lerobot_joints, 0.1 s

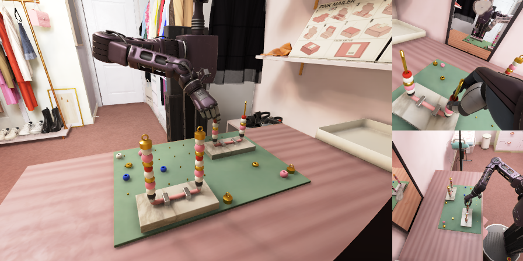R joints 99 62 -113 128 47 -45 95, 464 -119 140, 1 42 -91, 100 -1 0, 8, tips 14 24 105, 13 52 106, 5 38 53, -9 37 47, -18 35 43. Torso joints 660. Base. Camera 992 -435 370, -83 38 -41, 41 91 1
{"j1.pos": 99.0, "j2.pos": 61.6, "j3.pos": -113.3, "j4.pos": 128.4, "j5.pos": 46.5, "j6.pos": -45.2, "j7.pos": 95.2, "grip.pos": 10, "thumb_x.pos": 13.8, "thumb_y.pos": 24.5, "thumb_z.pos": 105.0, "index_x.pos": 12.9, "index_y.pos": 52.0, "index_z.pos": 106.0, "middle_x.pos": 5.4, "middle_y.pos": 37.8, "middle_z.pos": 53.1, "ring_x.pos": -8.9, "ring_y.pos": 36.6, "ring_z.pos": 47.0, "little_x.pos": -18.4, "little_y.pos": 35.1, "little_z.pos": 42.9, "t1.pos": 659.8, "forward.pos": 0.0, "left.pos": 0.0, "turn_left.pos": 0.0}

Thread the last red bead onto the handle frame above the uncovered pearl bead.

{"j1.pos": 98.9, "j2.pos": 62.1, "j3.pos": -113.5, "j4.pos": 128.2, "j5.pos": 46.5, "j6.pos": -44.8, "j7.pos": 94.7, "grip.pos": 18, "thumb_x.pos": 13.8, "thumb_y.pos": 18.1, "thumb_z.pos": 104.5, "index_x.pos": 12.9, "index_y.pos": 59.5, "index_z.pos": 105.4, "middle_x.pos": 5.4, "middle_y.pos": 37.8, "middle_z.pos": 53.7, "ring_x.pos": -8.6, "ring_y.pos": 36.4, "ring_z.pos": 47.2, "little_x.pos": -18.0, "little_y.pos": 34.9, "little_z.pos": 43.5, "t1.pos": 659.7, "forward.pos": -0.1, "left.pos": 0.0, "turn_left.pos": 0.0}
